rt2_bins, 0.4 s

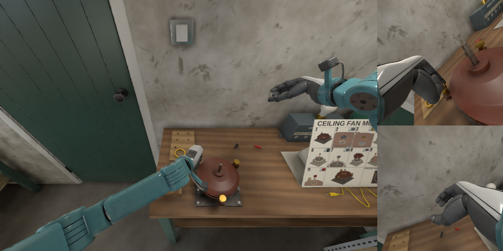R 553 -284 380, 44 63 -64, 82 -58 0, 34, tips 15 22 124, 24 72 126, 7 71 125. L 487 -45 99, 28 -19 -94, -89 31 -33, 0, tips 21 -44 80, 17 -51 126, 6 -44 74. Base. Head 0 43. Camera 138 0 631, 73 0 -68, 0 -100 0

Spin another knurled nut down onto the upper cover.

0 128 128 128 128 128 128 164 128 128 128 128 128 128 128 128 128 122 126 128 128 128 128 255 128 128 128 128 129 127 128 128 128 128 128 128 128 128
